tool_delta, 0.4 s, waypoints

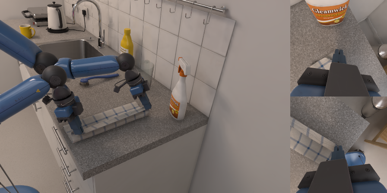R -210 568 636, 26 96 -4, -19 1 -98, 2. L 50 567 821, 46 89 -5, -11 0 -99, 2. Camera 631, 4 53 84, 100 -7 0

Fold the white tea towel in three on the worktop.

R458465516500499500498 L461459510501489500498
